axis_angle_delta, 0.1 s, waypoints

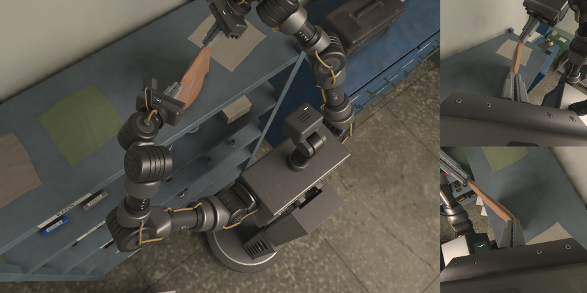R 449 82 178, 11 56 -82, 98 -20 0, 2. L 380 238 176, 43 -79 -44, -87 -48 0, 2. Camera -33 485 1009, 24 -27 -93, -61 -79 7

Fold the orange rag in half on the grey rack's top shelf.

right position: 4.0 2.0 -5.0; rotation: -0.17 -0.32 0.93 1.0; gripper: 0.3
left position: 4.0 2.0 -5.0; rotation: 0.91 0.41 0.00 2.7; gripper: 0.4
